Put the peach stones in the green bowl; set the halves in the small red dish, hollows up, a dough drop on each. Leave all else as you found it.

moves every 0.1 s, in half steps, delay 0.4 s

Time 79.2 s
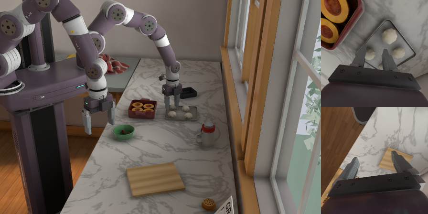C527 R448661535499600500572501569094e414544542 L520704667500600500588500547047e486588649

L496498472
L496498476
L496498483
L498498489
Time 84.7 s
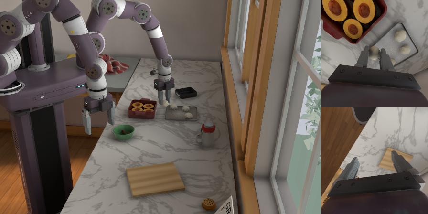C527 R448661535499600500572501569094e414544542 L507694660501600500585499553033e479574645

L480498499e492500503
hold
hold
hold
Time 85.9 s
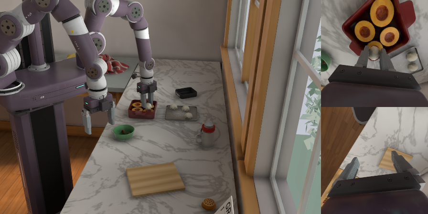C527 R448661535499600500572500569094e414544542 L488699660500600500578500562033e471574648

hold
L497498499500500500500
hold
hold
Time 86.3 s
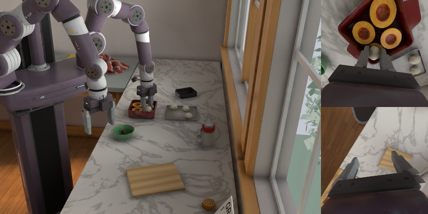C527 R448661535499600500572500569094e414544542 L488703660500600500578500563036e472578649

hold
L500476500
L504454502
L525448512
L548456526
L574474540
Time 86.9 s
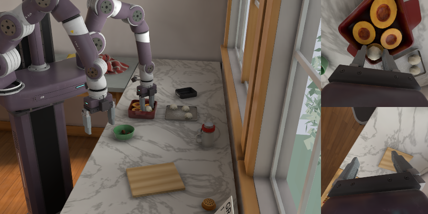C527 R448661535499600500572501569094e414544542 L488703660500600500578500563047e472578649

L588490547
L596496552
L596500552
L587518546
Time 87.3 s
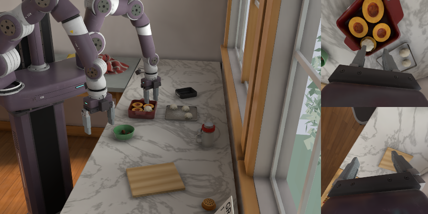C527 R448661535499600500572500569094e414544542 L495693664500600500578500563047e472571648

L575536537
L547546524
L519546511
L504534502
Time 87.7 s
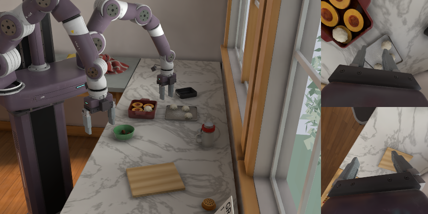C527 R448661535499600500572500569094e414544542 L516693675500600499578501563047e480578652

L497518499
hold
L497500499
hold
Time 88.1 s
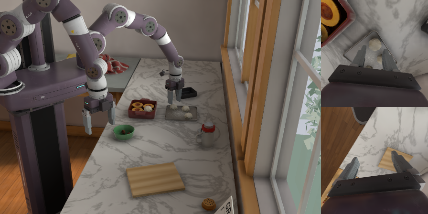C527 R448661535499600500572500569094e414544542 L524703679499600499578501563047e486591655

hold
L497500499
L497504499
L498508501
L500508500
L497508499
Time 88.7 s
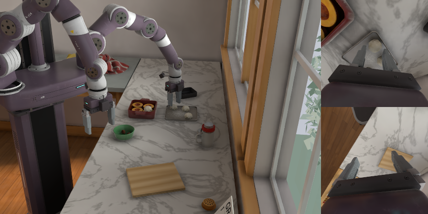C527 R448661535499600500572501569094e414544542 L524705679500600500578500563047e487593655

L497508499
L497508499
L500508500
L498510501
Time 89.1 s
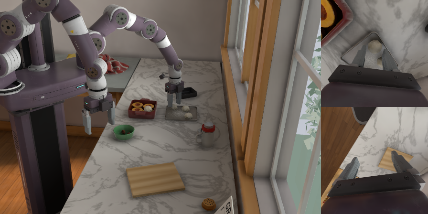C527 R448661535499600500572500569094e414544542 L524707679500600500578500563047e487595655

L497508499
L497506499
hold
hold
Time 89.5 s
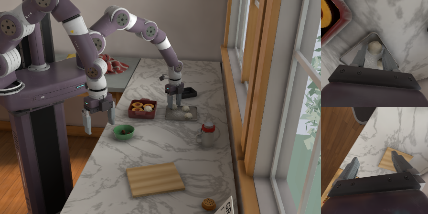C527 R448661535499600500572500569094e414544542 L524709679500600500578500563047e487597655

hold
L499496498500500500497
L499496498500500500496
hold
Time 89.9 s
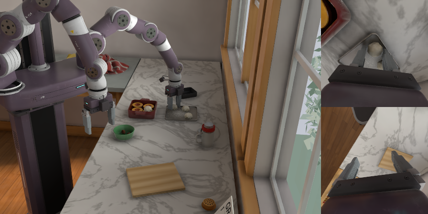C527 R448661535499600500572500569094e414544542 L524711679500600500578500563047e487598656

L498498501500500500497
hold
L497498499502500499497
L497498499
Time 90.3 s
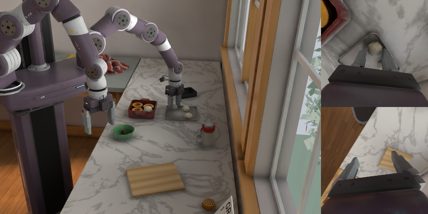C527 R448661535499600500572501569094e414544542 L524710679500600500578500563043e487598655

L497498499500500500500
hold
hold
L497498499500500500497
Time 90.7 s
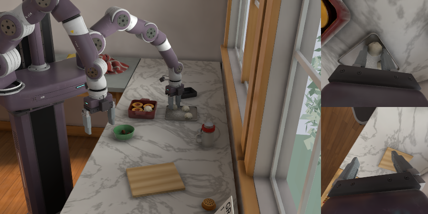C527 R448661535499600500572501569094e414544542 L524710679500600500578500563039e487598655

L497498499500500500496
hold
hold
hold
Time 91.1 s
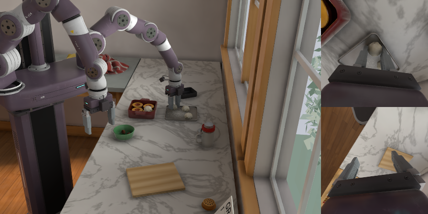C527 R448661535499600500572500569094e414544542 L524710679500600500578500563037e487598655

L497478499
L497454499
L487430499
L470420498
L440436496
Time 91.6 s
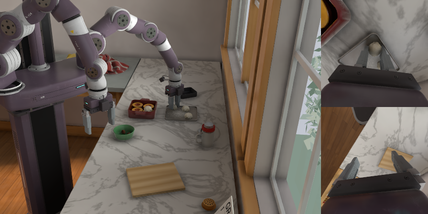C527 R448661535499600500572501569094e414544542 L524710679500600500578500563035e487598655

L413462495
L401484495
L396496494e448470505
L396502494e447480504
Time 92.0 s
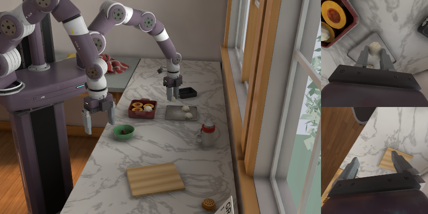C527 R448661535499600500572501569094e414544542 L521696679501600500578499563035e484586654

L395502493
L399502495
L406502495
L425502495
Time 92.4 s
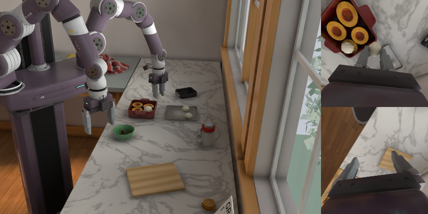C527 R448661535499600500572501569094e414544542 L500693678501600500578499563035e474576655

L447500496
L467500498
L482500498501500502500
hold
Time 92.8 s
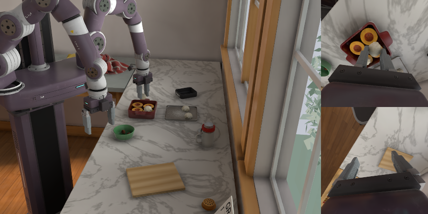C527 R448661535499600500572501569094e414544542 L480694677501600500578500563035e463572656

L496498501
hold
hold
L503512498
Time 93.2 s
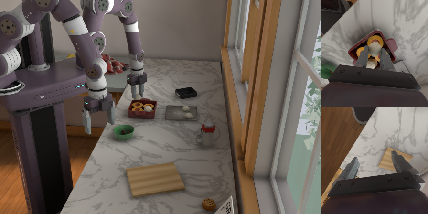C527 R448661535499600500572501569094e414544542 L475694676500600500578500563035e460571657

L508526497
L506530498
L503526498
L501522497
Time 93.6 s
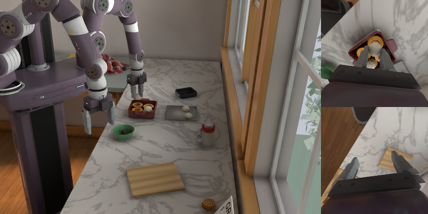C527 R448661535499600500572500569094e414544542 L475694677500600500578500563035e459571657

L499520498
L497512499
L497504499500502500512
L500500500
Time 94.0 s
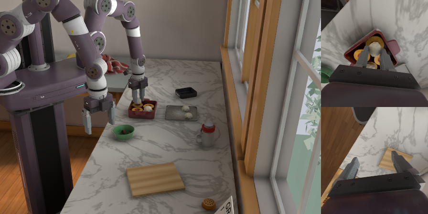C527 R448661535499600500572500569094e414544542 L476701676500600500578500563035e462576659

hold
hold
hold
hold
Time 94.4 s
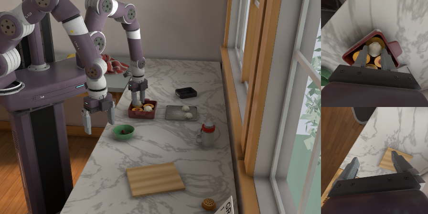C527 R448661535499600500572500569094e414544542 L476703676500600500578500562047e463579660

L499474498
L504452499
L526444500
L551452498
L580468498
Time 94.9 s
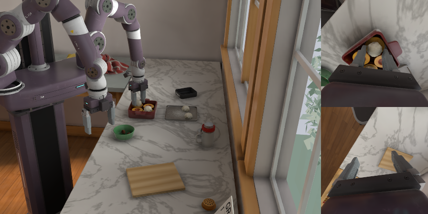C527 R448661535499600500572501569094e414544542 L476703676500600500578500562047e463579660

L603482500
L609490498499498498500
L609492498
L609496498
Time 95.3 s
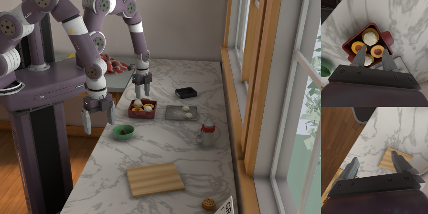C527 R448661535499600500572500569094e414544542 L484692676500600501578500562047e464571656

L609500498
L609502498
L607508499
L598526500
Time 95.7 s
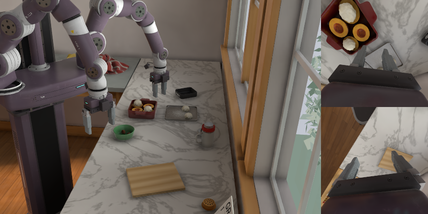C527 R448661535499600500572500569094e414544542 L507691676499600500578500563047e475574653

L583546498
L550554500
L520548501
L503532501
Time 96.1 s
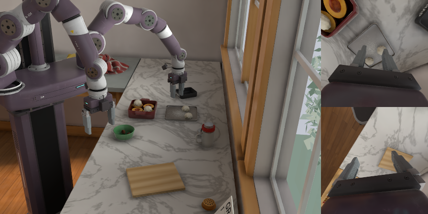C527 R448661535499600500572500569094e414544542 L530692676499600500578501563047e486583651

L497518499
hold
L498502501
hold
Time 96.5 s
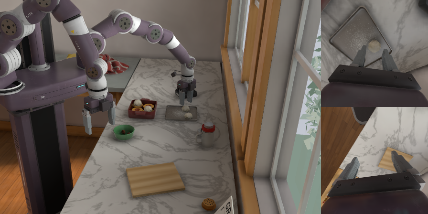C527 R448661535499600500572500569094e414544542 L540703676499600500578501563047e493598651

hold
hold
L497500499
L497506499
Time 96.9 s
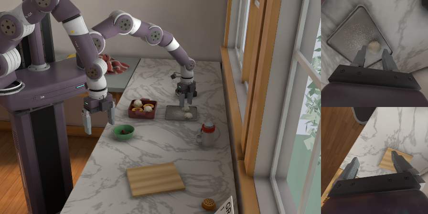C527 R448661535499600500572500569094e414544542 L540705676500600500578500563047e493600651

L497508499
L498508501
L498508501
L497508499
L497508499
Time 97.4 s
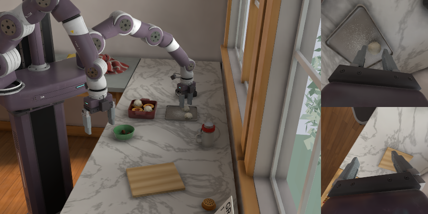C527 R448661535499600500572500569094e414544542 L539706676500600500578500563047e493601651

L498508501
L498508501
L497508499
hold
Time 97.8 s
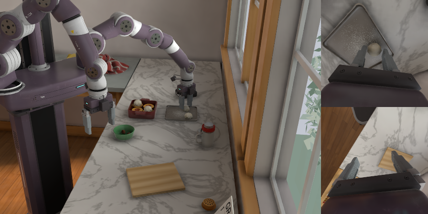C527 R448661535499600500572500569094e414544542 L540708676500600500578500563047e493603652

hold
hold
L497498499500500500497
hold
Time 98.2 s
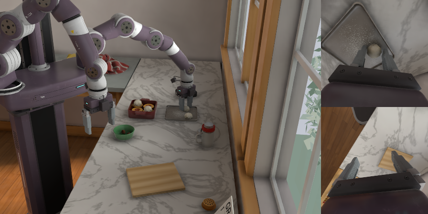C527 R448661535499600500572500569094e414544542 L540710676500600500578500563047e494606652

L497498499500500500497
hold
L497496499500500500497
hold
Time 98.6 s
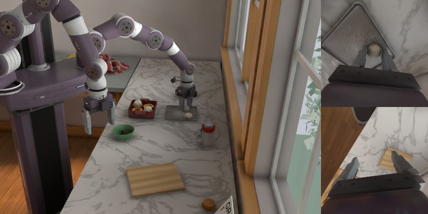C527 R448661535499600500572500569094e414544542 L540710676500600500578500563044e494606652

hold
hold
hold
L498498501500500500497
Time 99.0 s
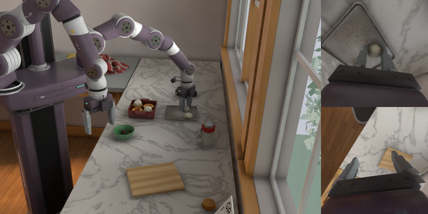C527 R448661535499600500572501569094e414544542 L540710676500600500578500563039e494606652

L498498501500500500496
hold
hold
hold
L497476499
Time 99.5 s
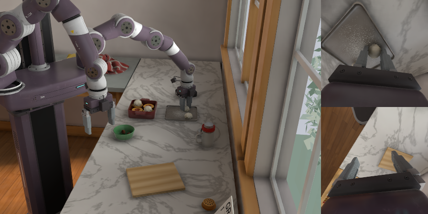C527 R448661535499600500572500569094e414544542 L540710676500600500578500563036e494606652

L496454498
L484430498
L467422498
L441434498
L414460497
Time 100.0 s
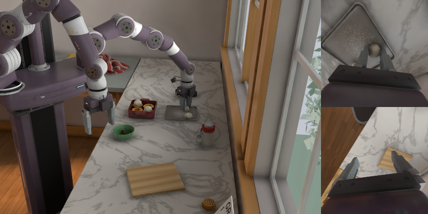C527 R448661535499600500572501569094e414544542 L540709676500600500578500563035e494605652

L399482495e449448502
L394496495
L394502495
L396502494
